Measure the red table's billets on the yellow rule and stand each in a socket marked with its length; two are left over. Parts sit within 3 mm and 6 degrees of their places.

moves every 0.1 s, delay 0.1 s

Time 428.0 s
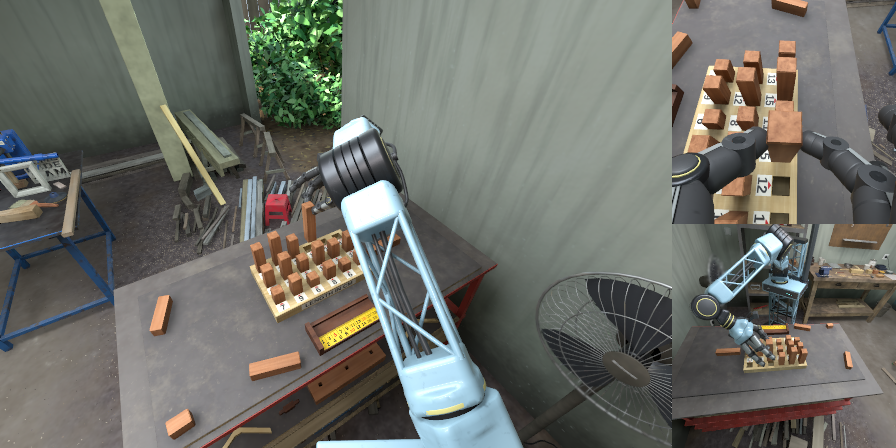C541 R482652440440570461446501584025t500475675i530594676m500523677r470596676e512570357

hold
hold
hold
hold
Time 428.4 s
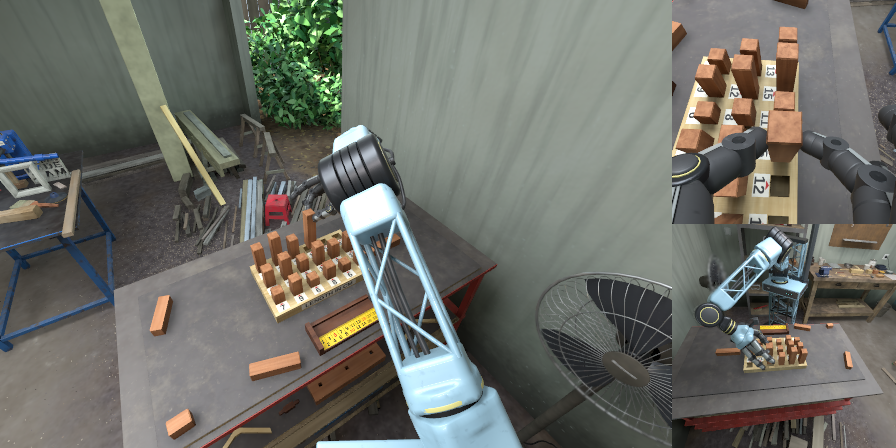C541 R482657440440570461446500584025t500475675i530594676m500523677r470595676e512572358

hold
R496501497502500499500
R493503495502501498500
R493503495502501499500
R497505498
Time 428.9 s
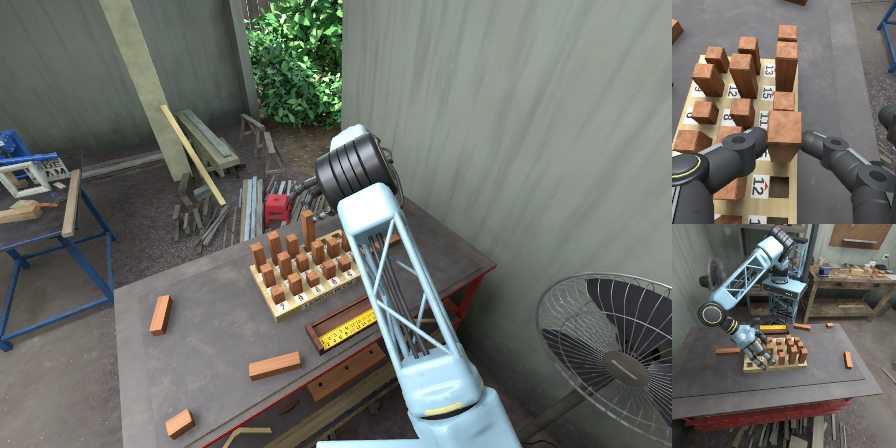C541 R481658439441572463447500585025t500475675i530594676m500523677r470595676e510570356

R500505500
R500504500
R500505500
R501506500
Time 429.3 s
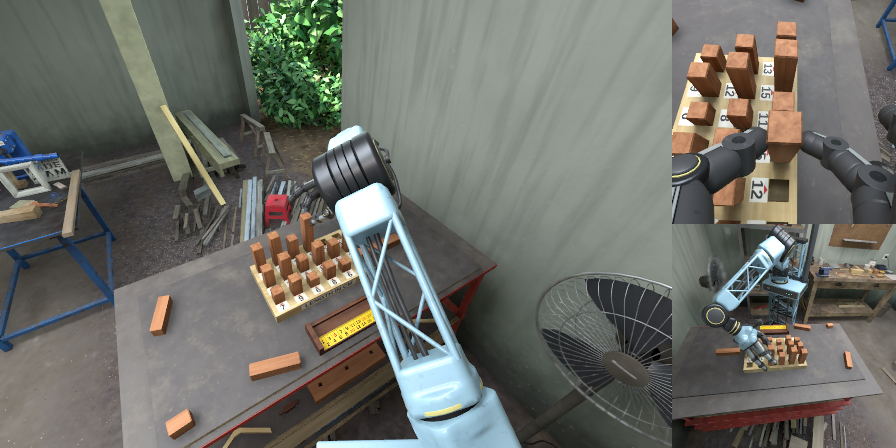C541 R480660439441572464447499585025t500475675i530594676m500523677r470595676e509570356

R501508500
R500508500
R500506500
hold
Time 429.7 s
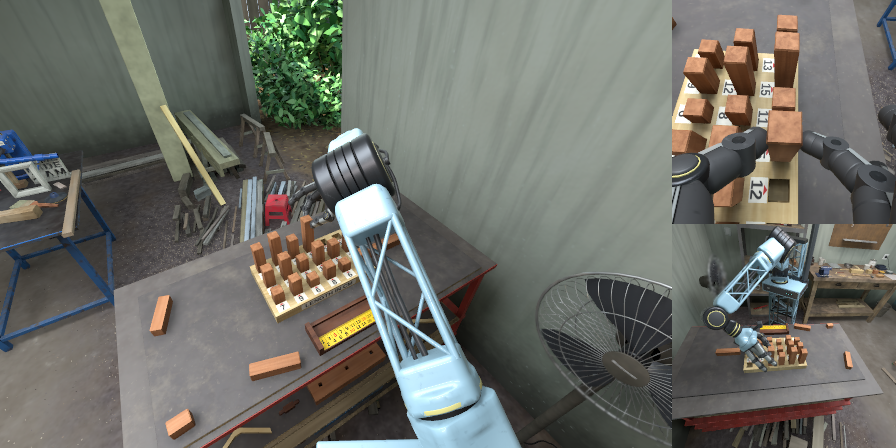C541 R480663439441572464447499585025t500475675i530594676m500523677r470595676e509571356

hold
hold
R500506500t500515495m500476491
R500511500t500501500m500499500e496507503
R500510500t500499500m500501500
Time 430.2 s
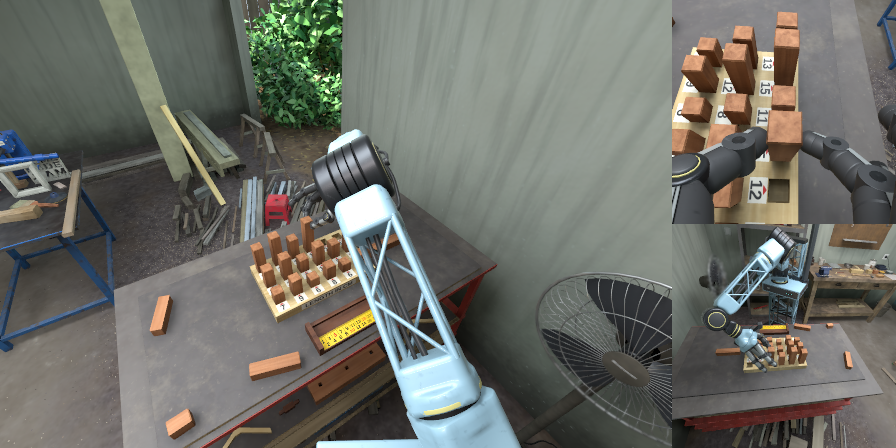C541 R480665439441572464447499585025t500475675i530594676m500523677r470595676e509572357

hold
Rt500499499
R500499500t500499500i500502499m500500499r500502499
R500491500t500495500i500506498m500504500r500505497
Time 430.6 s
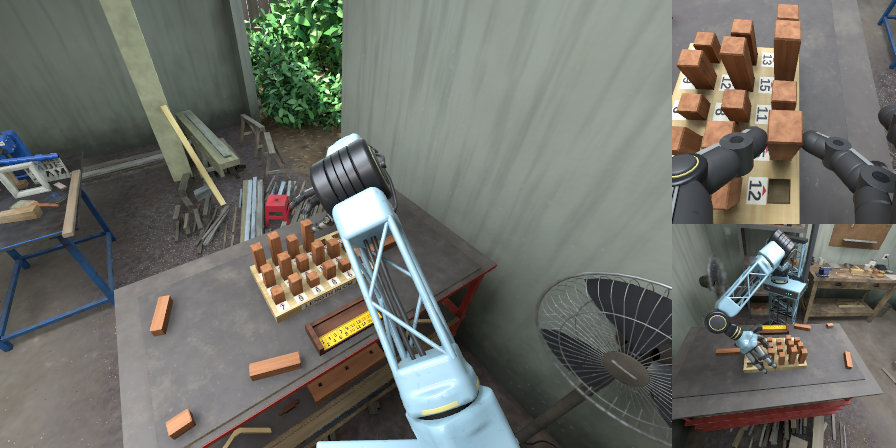C541 R480667439441572464447499585030t500473675i530594676m500526678r470595676e508574357

R500482499t500490500i500518491m500510500r500516491
R498473497501499500500t500489501i500520489m500510501r500518489
R491472494503498499500t500494500i500518488m500506500r500518488
R475480483509495498500i500513490m500502500r500514490e481474473
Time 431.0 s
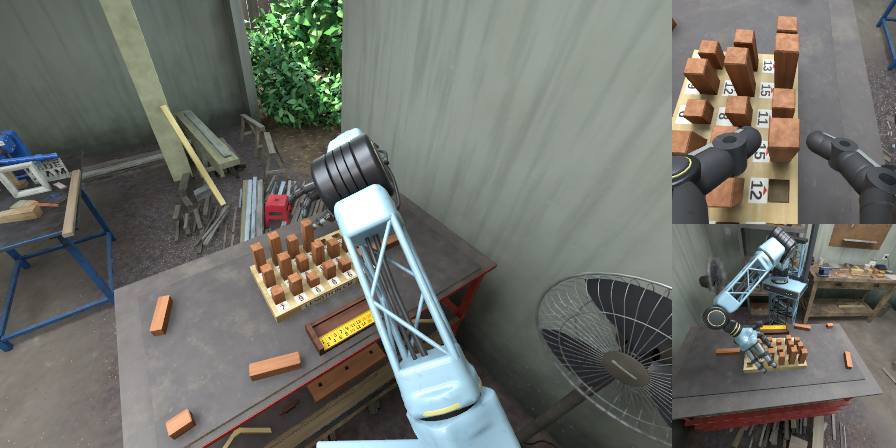C541 R479661439441572464447499585045t500465675i530610669m500533678r470609669e509570356

R459491472515491498500i500509493r500510492e468468459
R446497463519488497500i500506495e462464450
R444498461520487496500r500503497e465464445
R443499460520486495500e480461446
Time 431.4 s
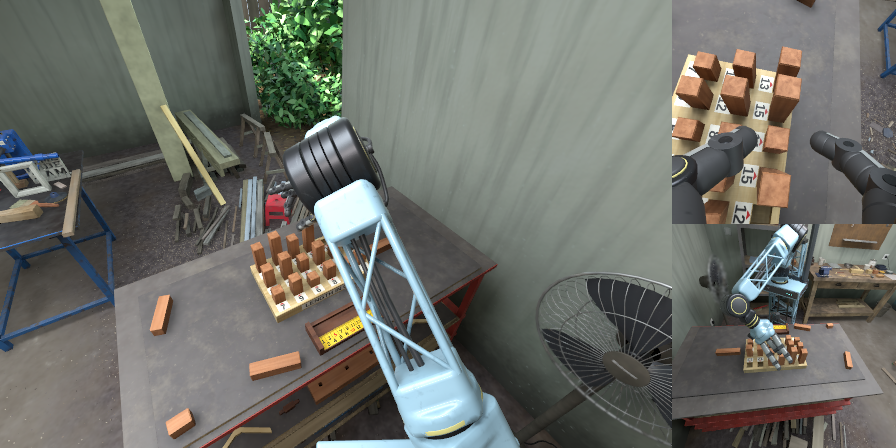C541 R465656429446579472438485577050t500463675i530624658m500535678r470623659e499558341

R442499459521486494500i500503497e498460452
R441498459521485493500e507461457
R441497459520484492500e499471458
R441498460519484492500e485481457
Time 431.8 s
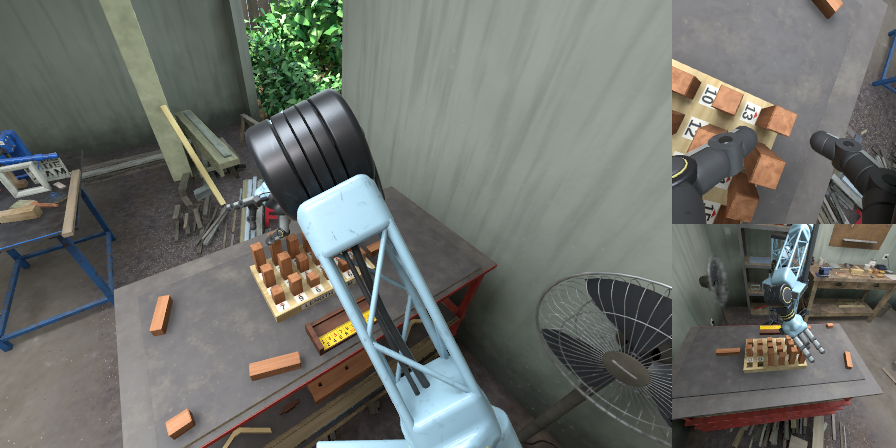C541 R441656413456589486423471556050t500463675i530622660m500535678r470625657e495542321

R443500461518485492500e476489456
R444499461517485492500e478493459
R442499459517484490500e484494467
R440502459517484489500e487498475
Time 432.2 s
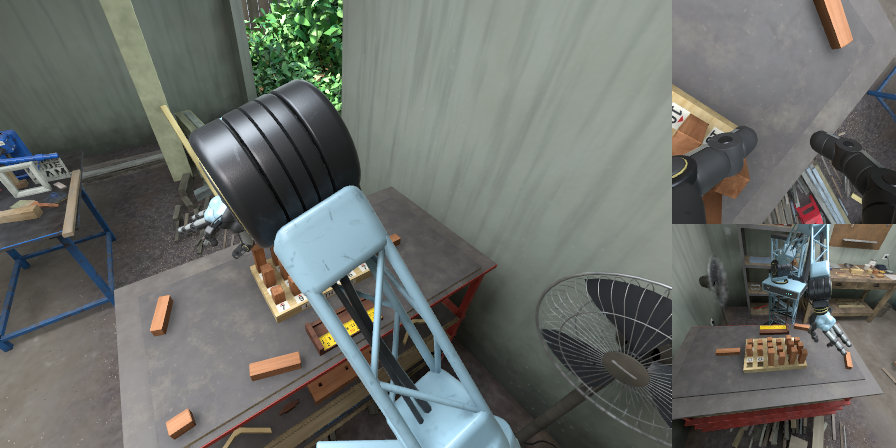C541 R418656397468595502409469529050t500463675i530622659m500535678r470625657e488536304

R442508461516485489500e478505475
R446515463515485490500e466514470
R445529462514485489500
R444543462514485488500
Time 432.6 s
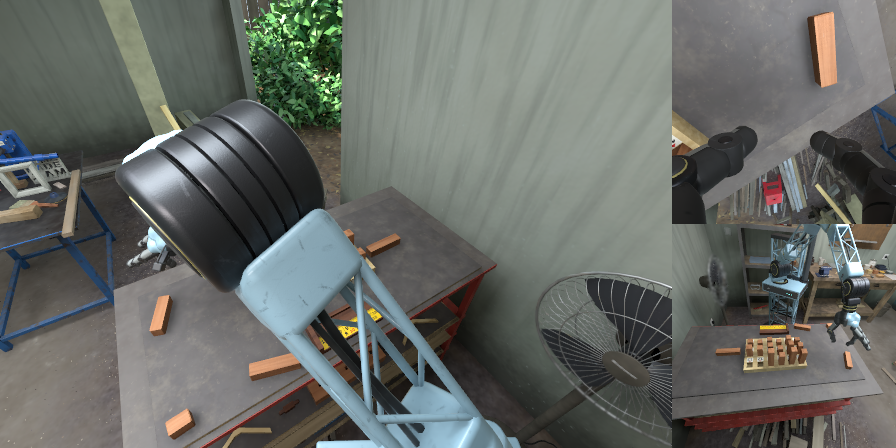C541 R395659380480596518402480501050t500463675i530622659m500535678r470625657e479538293

R450554466512486488500
R459557472510489490500
R475545482507493494500
R489529492
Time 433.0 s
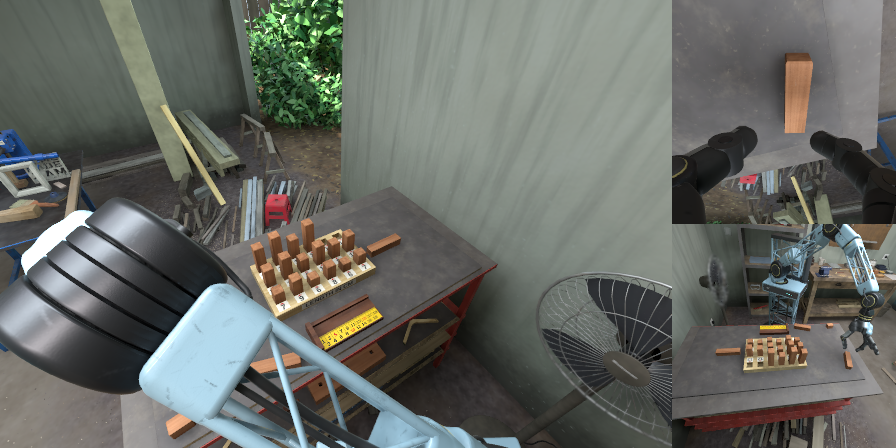C541 R375679367491595531402497480050t500463675i530622659m500535678r470625657e458554282

R499512499501499500500
R503504502
hold
hold
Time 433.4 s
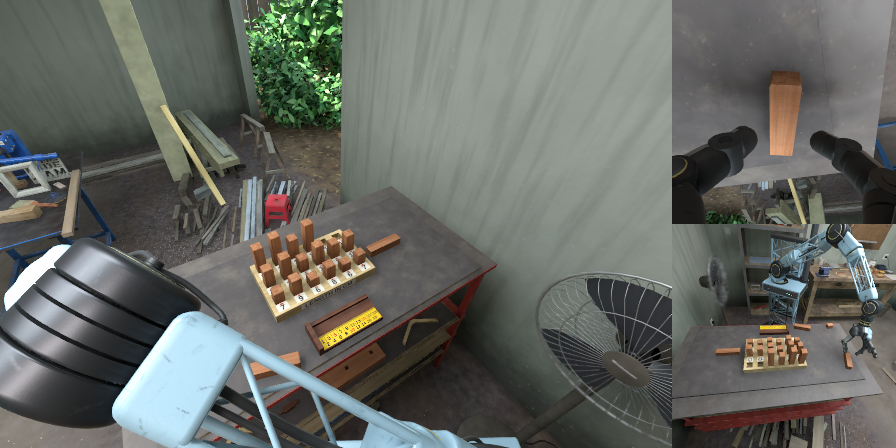C541 R371686364492594534403500477050t500463675i530622659m500535678r470625657e453559279

R501504500i500502498
R501510500500501500500t500503500m500496500
R501519500t500507500m500493500
R500522500t500510500i500503497m500490500
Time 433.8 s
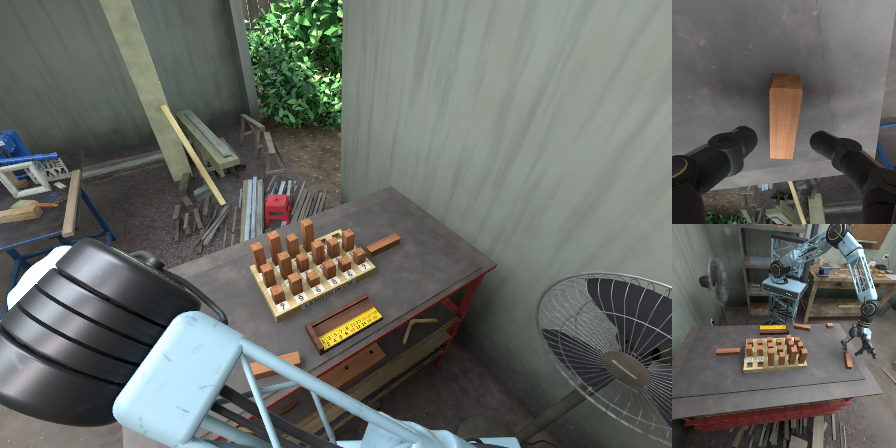C541 R372688365492594533403500477049t500463675i530622660m500535678r470625657e453560280

R500520500t500511500m500489500
R501514500t500502500m500496499r500500501
R501507500t500511497i500501499m500482494r500495504
Rt500521492i500498502m500467485r500493506
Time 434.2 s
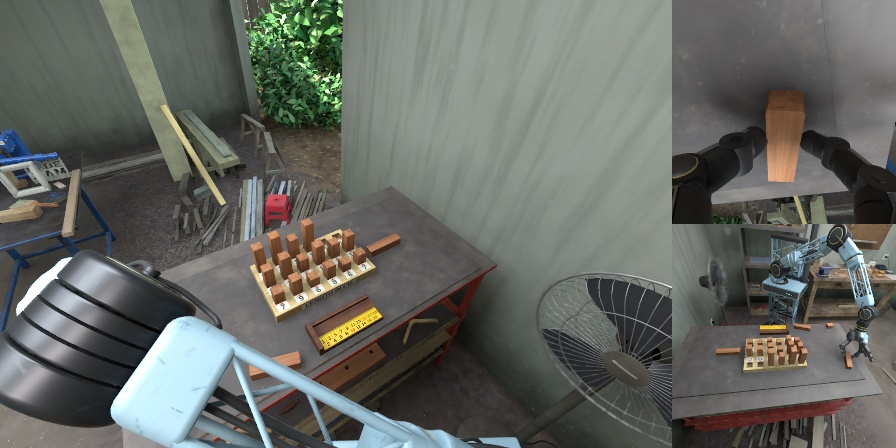C541 R372696365493594534402500478030t500472675i530621660m500525678r470625656e450564281

Rt500529487i500494504m500458477r500491508
Ri500493505m500459478r500494505
Rt500529487i500492506m500458478r500495504
Ri500492505r500495504
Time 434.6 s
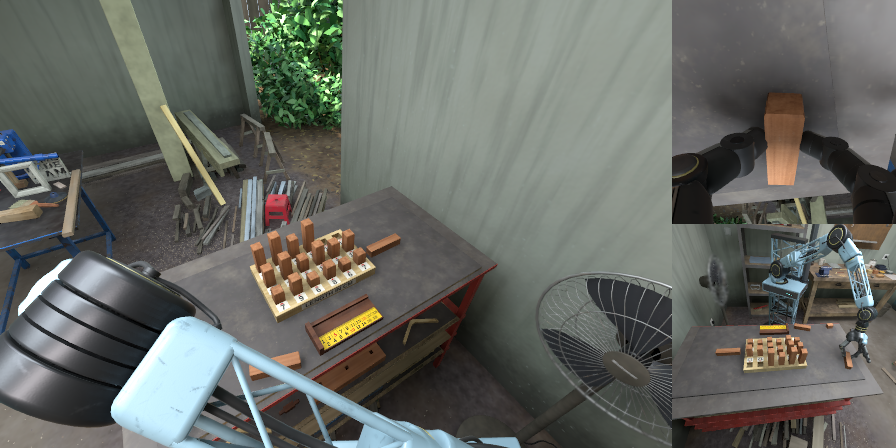C541 R372697365493594534403500478025t500474674i530614665m500522676r470615666e450565281

R500498500t500528488i500492505r500496503
R500493500
R501483500i500493504r500499501
R503462500499502501500
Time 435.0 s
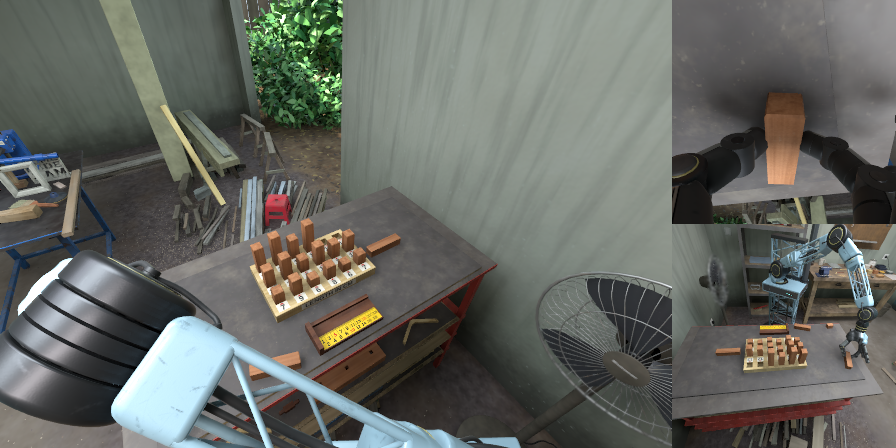C541 R372696364493594533403500478025t500474674i530606671m500522677r470609670e450564281

R508443500498506503500i500494503
R523438501496519508500
R539447501493533512500i500497501
R552467501489545516500i500497501r500501499e531463489
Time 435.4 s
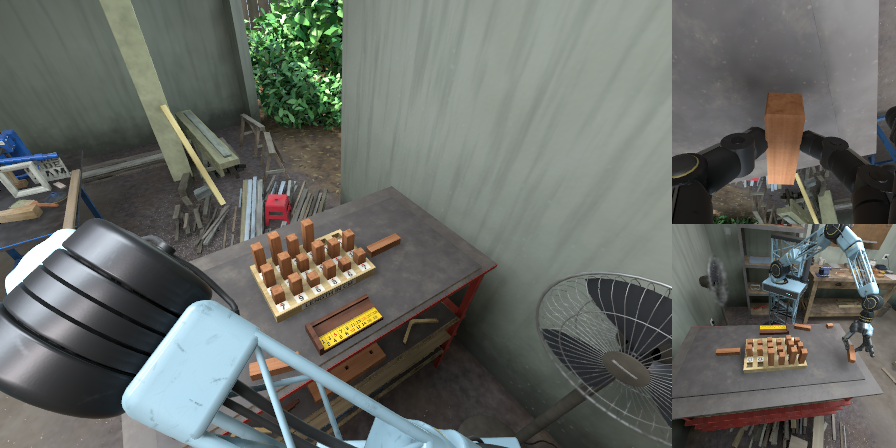C541 R376677365491594532401494489025t500474674i530599675m500522677r470607671e459552279

R559485502487551518500i500496501
R562496502486554517500
R562499502486555515500
R562500501485555514500
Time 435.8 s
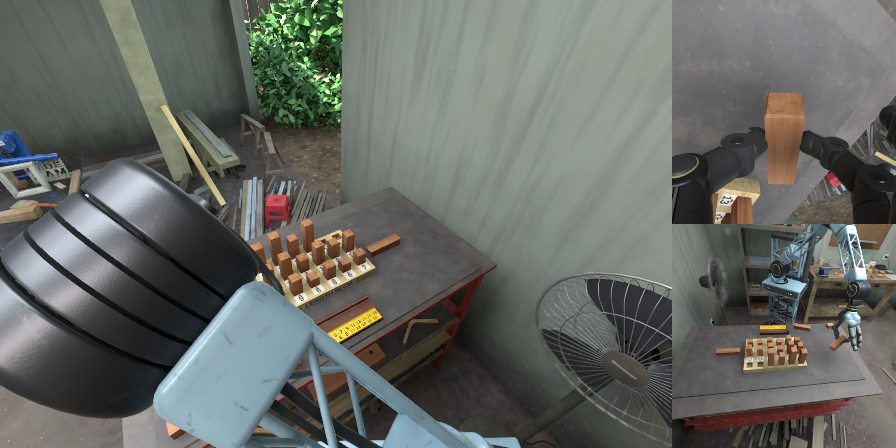C541 R398668365487596523421476557025t500474674i530594676m500522677r470604673e472539276

R562500501484555513500e522484500
R562500502484555511500
R561500502483555510500
R561500502482555508500
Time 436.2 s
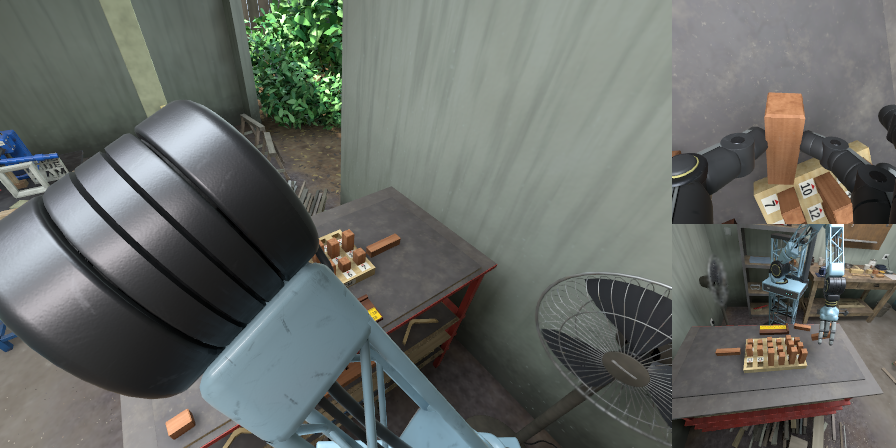C541 R424668366483598514491485598025t500474674i530594676m500522677r470603673e482531276

R563499503482555507500e515492505
R562499502482554505500e511494504
R561500501481554504500e509496507
R562500502480554503500e506499510
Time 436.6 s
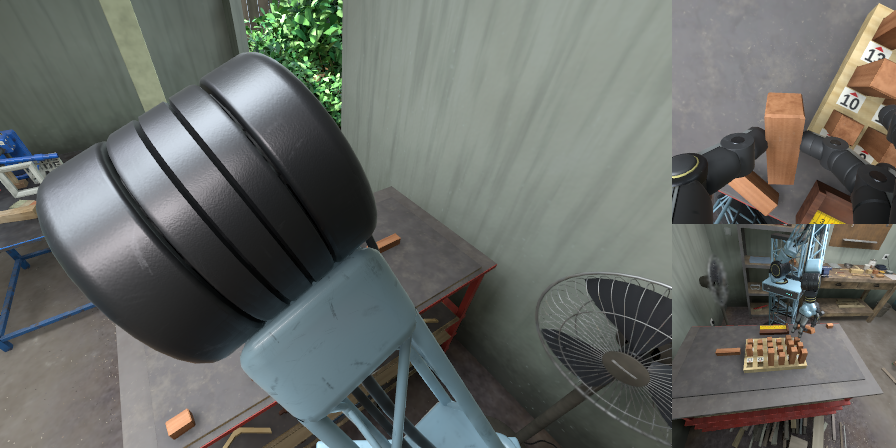C541 R449668366479598504565511575025t500474674i530594676m500522677r470603673e489527278

R562500503479555502500e502502512
R561500502479554500500e498504514
R561501502478554498500e495507518
R562504502477553497500e491512524
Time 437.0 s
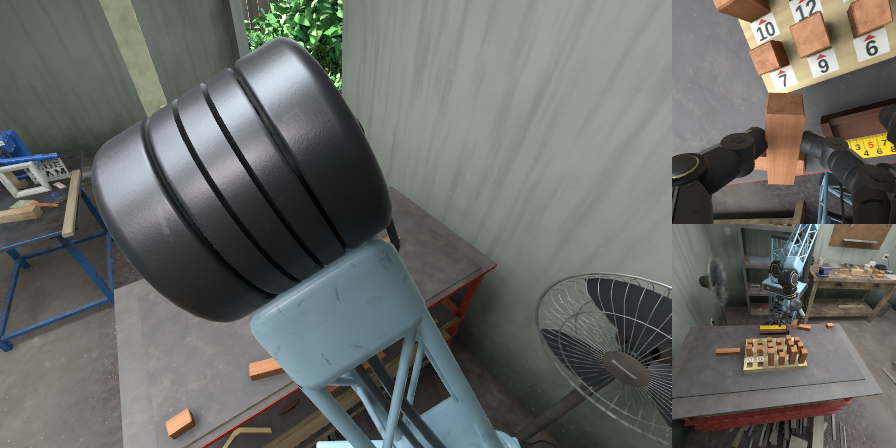C541 R474668367474596494597526502025t500474674i530594676m500522677r470603673e491527283

R561509502477552496500e487518531
R556524502479548495500e481527541
R548539502482540494500e478536550
R531549502488525496500e479538549
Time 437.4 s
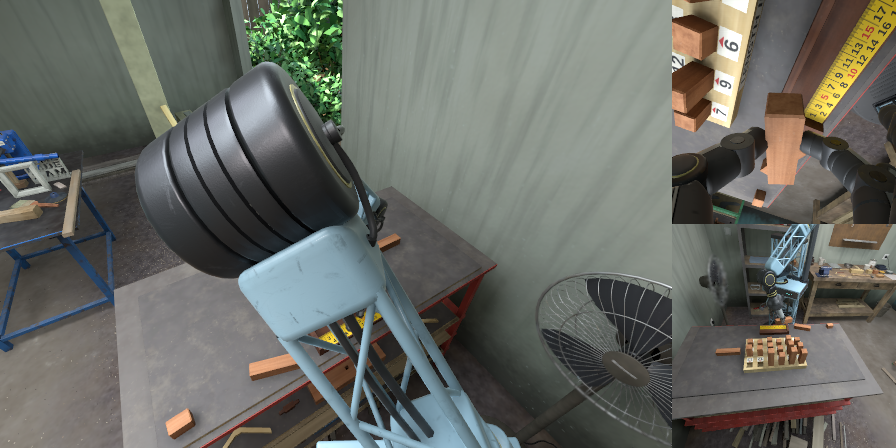C541 R498672368470594485570511430025t500474674i530594676m500522677r470603673e487533295

R515549501494512498500e483535540
R504537499
R501521499
R500507500
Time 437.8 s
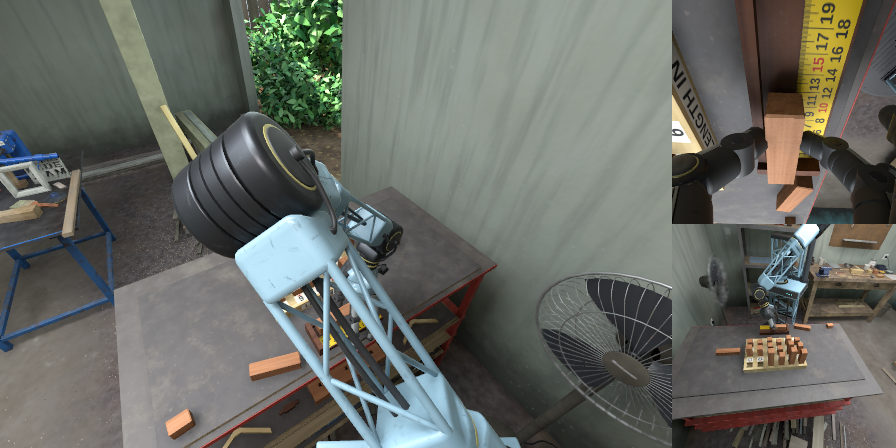C541 R507691368469593481551499414025t500474674i530594676m500522677r470603673e480547312

R501502500500500499500
hold
R500499500500500500500
R499499500t500522492m500467486r500504498
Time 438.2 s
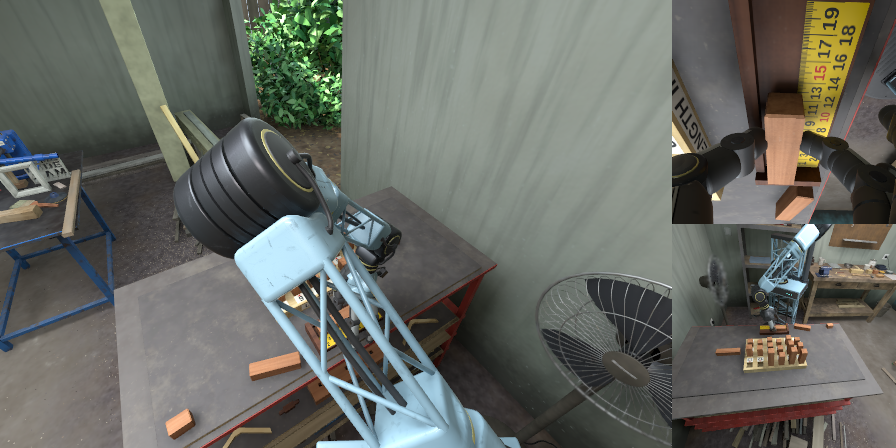C541 R507693368470594481551499414025t500474674i530594676m500522677r470603673e479548313

R495500500500500501500t500508498m500488497r500501499
R490501499500499501500t500499500m500499500r500499500
R492501499501499501500m500500499r500499501
R496501499t500499499m500500499r500496502
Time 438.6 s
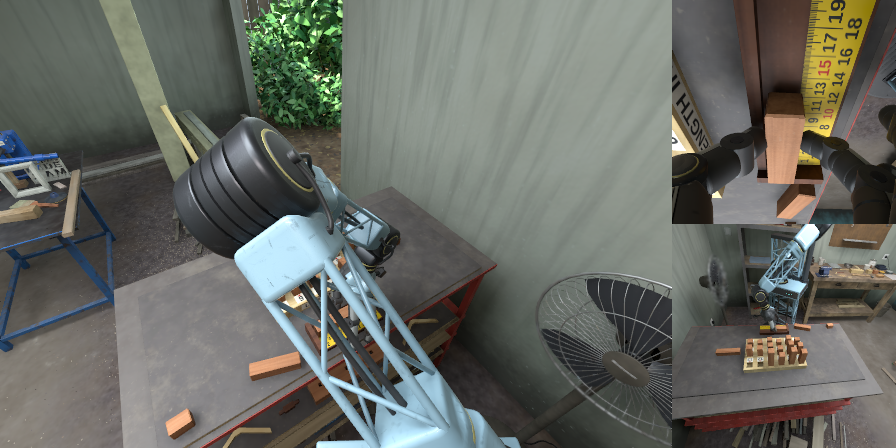C541 R505693368469593481552499414027t500473675i530594676m500524677r470603673e479548312

Rm500500499
R500500500499500501500t500498500i500504498m500502500r500503498
R503500502497500504500t500497500m500503500
R507501504495500508500e511509526
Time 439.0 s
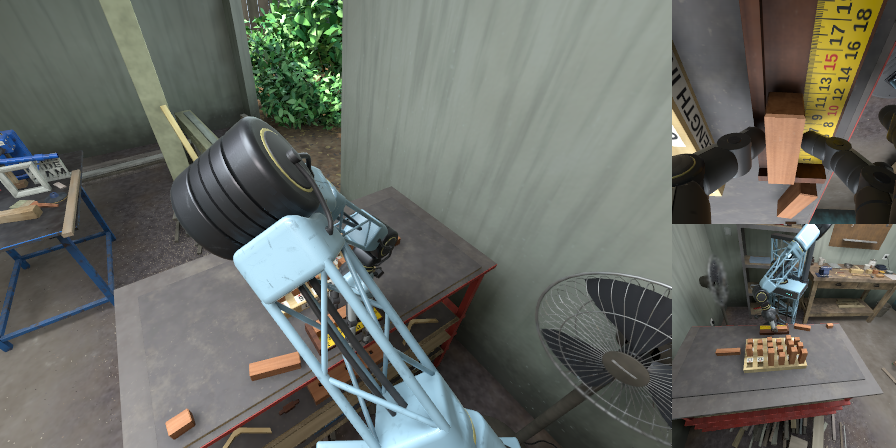C541 R504693367469593481552500415031t500471674i530595676m500526677r470601674e479548312

R512502507491500515500t500499500i500508496r500507496e511524544
R516502510488499521500t500499501i500517491m500502501r500512492e512542560
R516502510488499521500i500516490r500512491e520539559
R513501507491500516500t500499501i500514491m500502501e527523544
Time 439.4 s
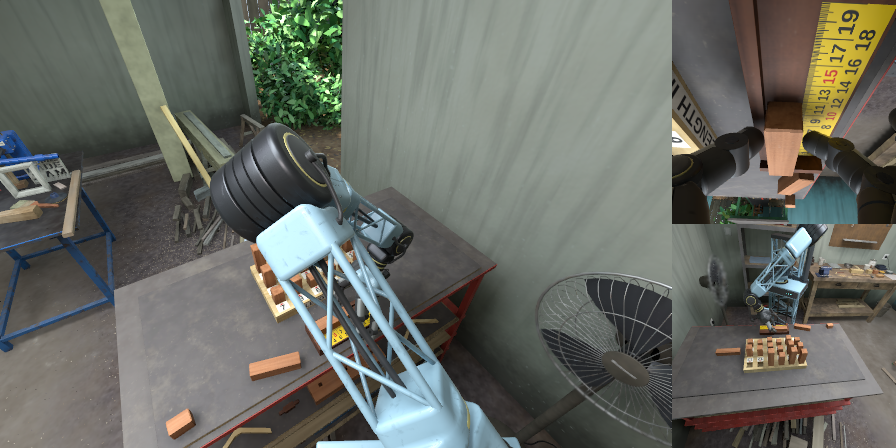C541 R508694370453583471552500415036t500469675i530605671m500528677r470611668e483557328

R507499503495500510500i500512491r500505496
R503500501r500506495
Ri500505495r500505496
Ri500503498r500505496
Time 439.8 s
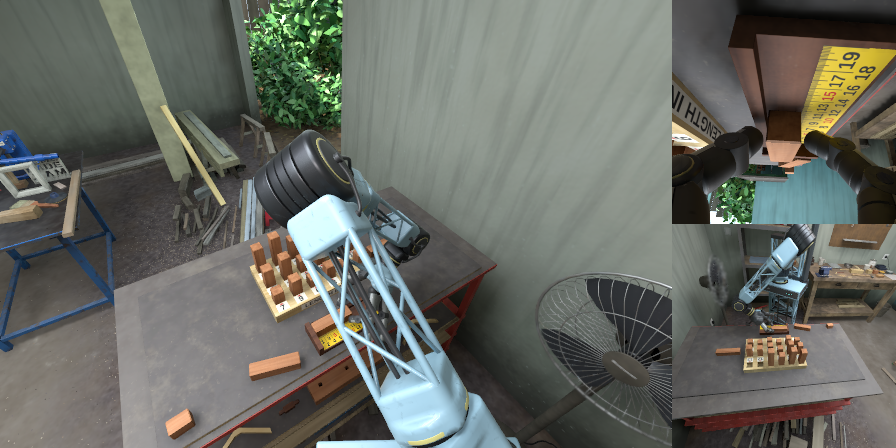C541 R511694372441572464553500415038t500468675i530622660m500530678r470617663e491563340

Ri500502498r500506494
R500500500499500500500t500503500m500497500r500505495
R499500499499500501500t500504500m500495500
R499500499499500501500t500504500
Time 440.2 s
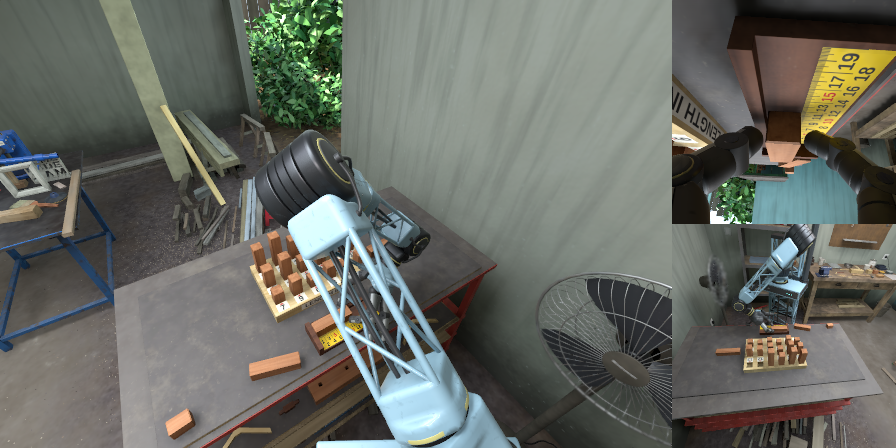C541 R511694371441572463553500415038t500469676i530624657m500529678r470620661e491563340

Rt500504500m500495500
Rt500504500m500495500
Rt500505498i500499501m500491497r500504496
Rt500517494i500496504m500474489r500501499
Rt500527488i500493506m500459478r500498502
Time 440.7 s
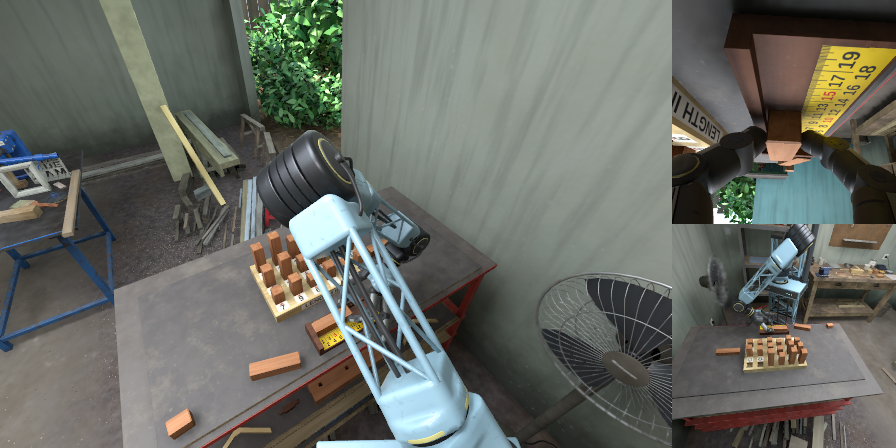C541 R510694371440571463553500415029t500472676i530624657m500524678r470619662e491564341

R500496500t500529487i500492506m500457477r500495504
R501489501t500529487i500492506m500457477r500494504
R500471508505494503500i500492506r500494504
R499450519513485508500i500492505r500494504e514469482
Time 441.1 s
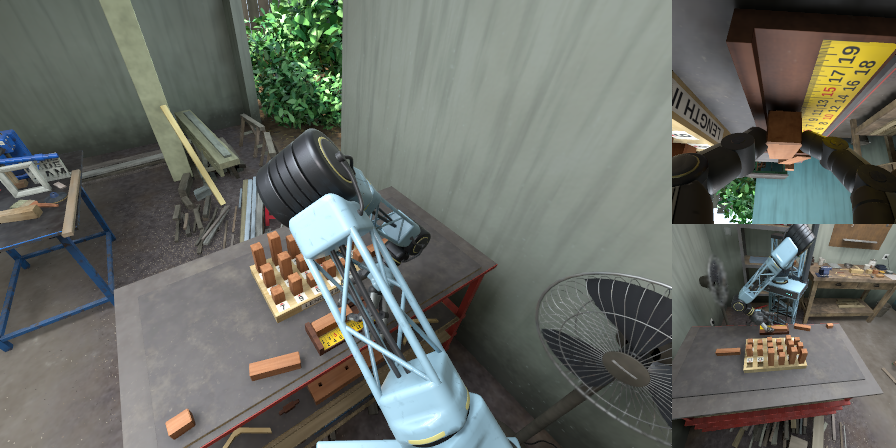C541 R510692371440571463553500415025t500474675i530616664m500523677r470614666e492562340

R496433531522474513500i500492505r500492505e521462479
R493428541529466518500i500492505e528463481
R491430548533460521500t500528488i500492505r500494503e532470488
R491436550535458522500i500492505r500496502e531480496
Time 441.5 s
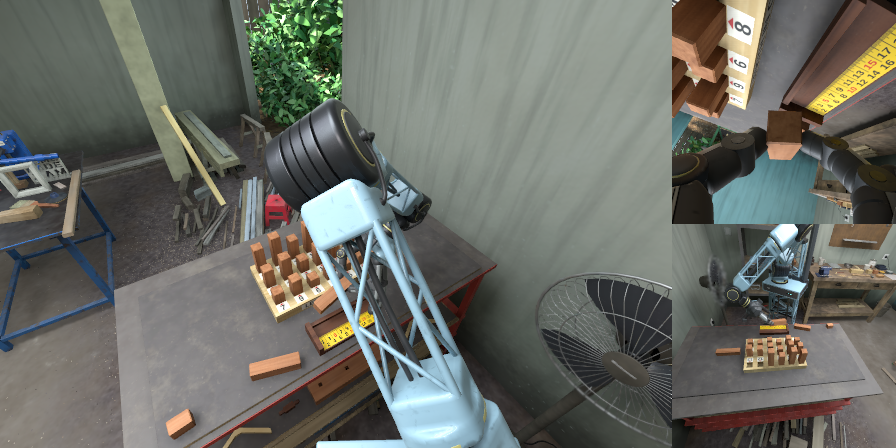C541 R509668383440571463574531441025t500475674i530606670m500523677r470605672e499548332

R490453548534460522500i500492504r500496502e526492507
R491475545532462521500r500495502e521504517
R491492544530464520500e518513524
R491499544530465520500i500498501r500496502e517517526
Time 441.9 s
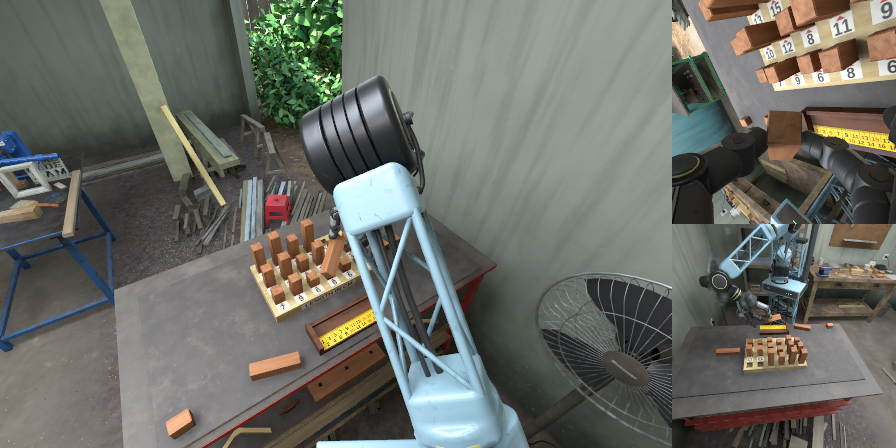C541 R504648403441571462573567512025t500475675i530597675m500523677r470600674e510544334

R491500543530465520500e517519527
R491501543531464520500e516521527
R491502544531464520500e517523528
R491503544531464520500e518525528
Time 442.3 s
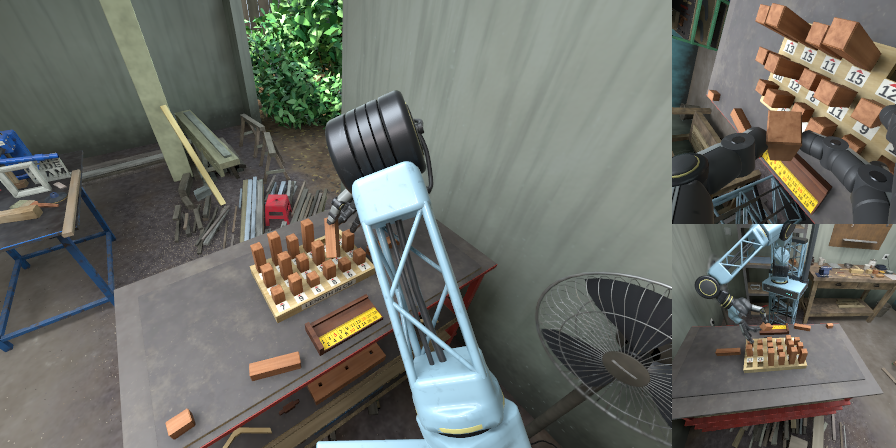C541 R501647421441571462531564570025t500475675i530595676m500523677r470596676e516551344

R492503545531464520500e518529529
R492507544531465520500e518533529
R491514542529466520500e517538529
R493526532523474516500
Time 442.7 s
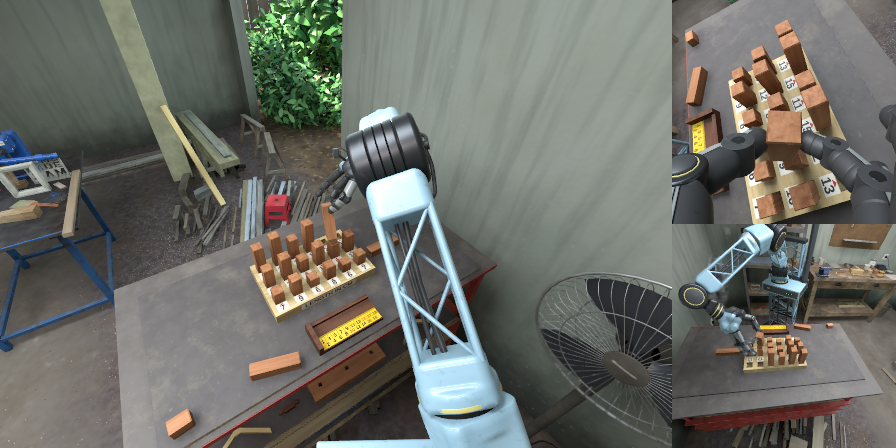C541 R497648439441571462472527592025t500475675i530595676m500523677r470596676e523563356

R496540519514485509500
R498542507506494504500
R499532502
R500518500
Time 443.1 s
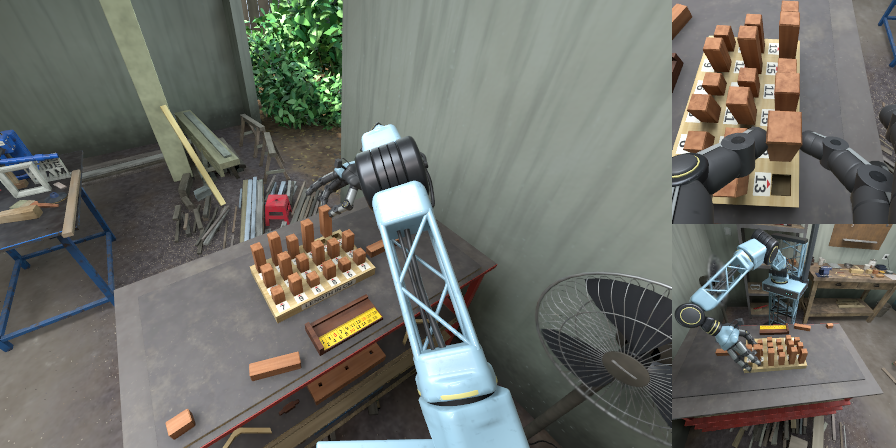C541 R495661448441571462446500584025t500475675i530595676m500523677r470596676e527576365

hold
hold
hold
R496501498501501500500
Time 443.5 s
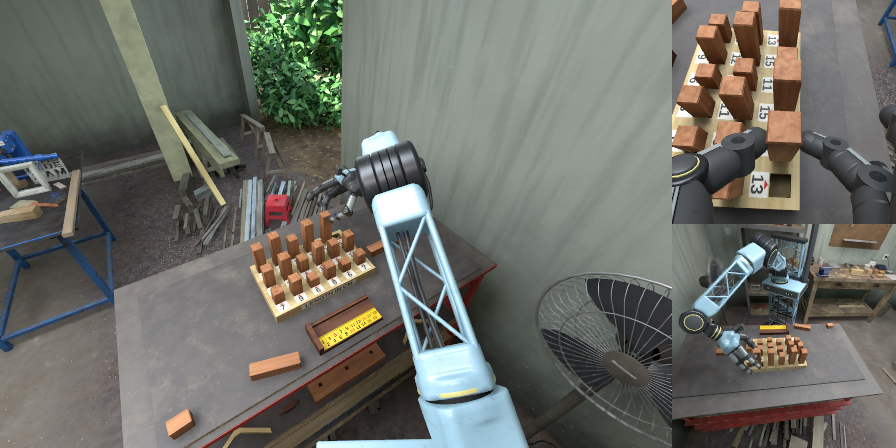C541 R495665448440570462446500584025t500475675i530595676m500523677r470596676e527578366

R492502495502502501500
R493503495
R498505498
R501506501
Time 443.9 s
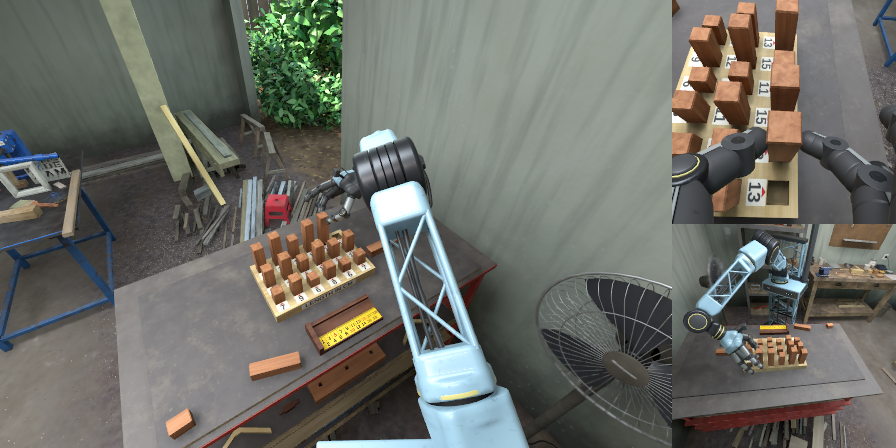C541 R492666447439571464448498585025t500475675i530595676m500523677r470596676e526575364

R501505501
R500505500e496505502
R501507500
R500509499
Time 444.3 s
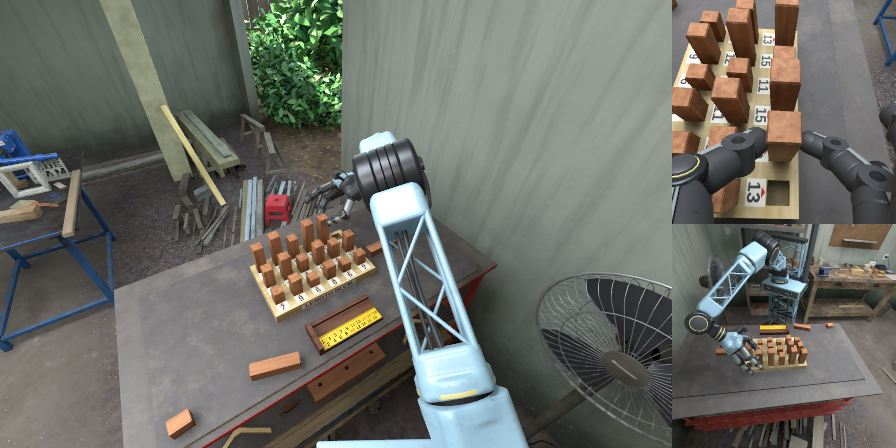C541 R493668447439571464448498585025t500475675i530595676m500523677r470596676e525576365

R500507500
R500505500
hold
hold
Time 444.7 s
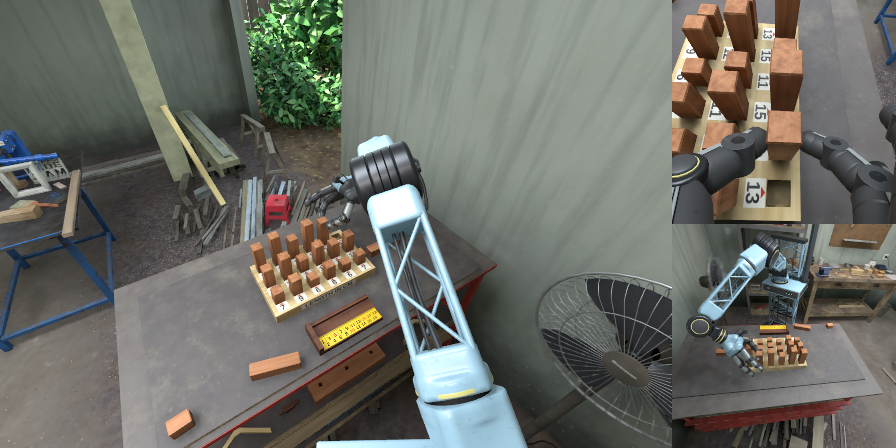C541 R493671447439571464448498585025t500475675i530595676m500523677r470596676e525578365

hold
hold
R500506500t500522492m500466484r500499500
R500511500t500507498m500488496
R500510500t500499500m500500501r500501500
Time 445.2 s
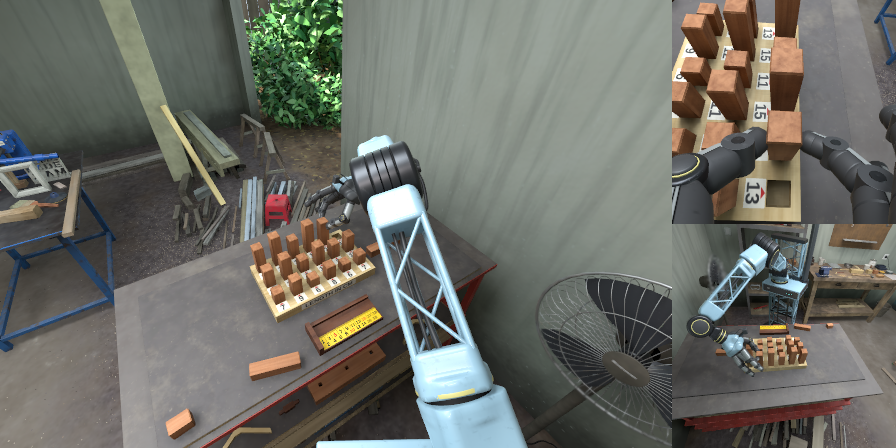C541 R493672447439571464448498585025t500475675i530595676m500523677r470595676e525578366

Rm500501500r500501500
hold
R500500500t500500499m500500499
R500493500t500497500m500502500
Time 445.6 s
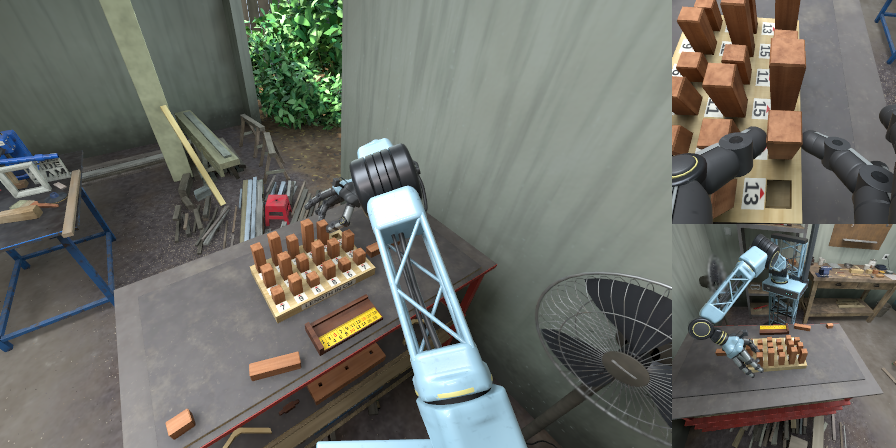C541 R492675447439571464448498585030t500473675i530595676m500525678r470596676e525579366

R500483499t500492500i500510495m500508500r500509495
R500463497500500499500t500488501i500517491m500511500r500516491
R498448493500500498500t500492501i500517490m500508500r500520487e496471483
R493448481502500495500t500496501i500516489r500516489e486458471
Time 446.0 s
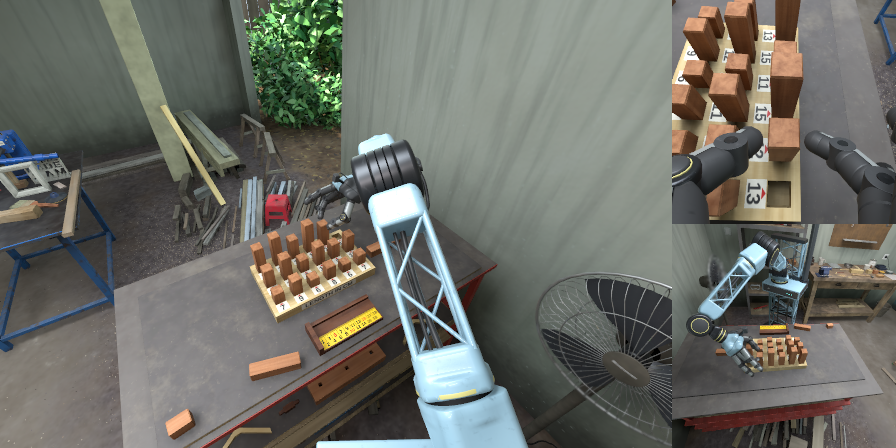C541 R492668446439571464448499585043t500466675i530604672m500532678r470604672e525575364

R488459467503501491500i500513490r500513490e477450460
R484473456503502488500i500510492r500509493e472447451
R483486450504502486500i500506495e470450446
R482496447504502485500i500503497e470455444
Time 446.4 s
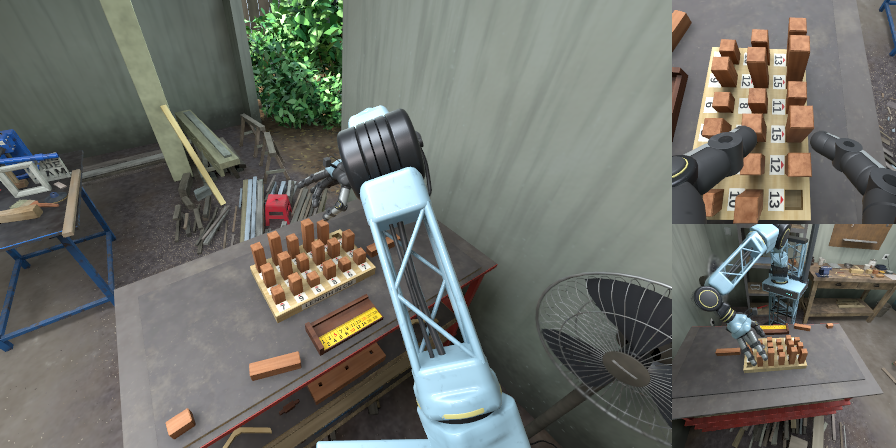C541 R489650435446578468450501587050t500462676i530621660m500536678r470622659e518556349

R481499446504502485500e472460442
R482499447505502485500i500501499e478463443
R482499447505502484500e493463444
R482499446505503484500e508463448
